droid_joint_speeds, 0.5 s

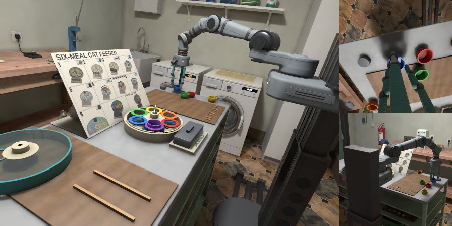R joints 11 13 72 52 -18 66 18, 671 -233 59, 1 0 -100, -86 -50 0, 56. Torso joints 880. Base. Camera 218 1019 409, 33 -86 -39, -90 -41 13

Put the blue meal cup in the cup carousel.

[-0.45, 0.17, -0.48, 0.80, 0.14, -0.38, 0.40, 0.58, 0.000, 0.000, 0.000, 0.000]
